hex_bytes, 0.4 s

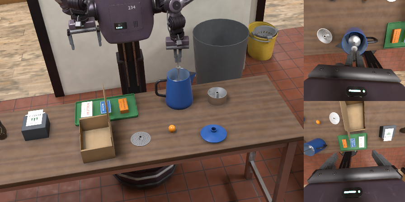R -354 849 1464, 0 100 0, -99 0 -14, 110. L 56 1038 1592, 0 100 0, -100 0 3, 9. Base. Camera 1310, -5 63 77, 100 7 0

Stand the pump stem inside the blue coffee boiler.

8008008008008008000007FA807B74800800800FF3800800800
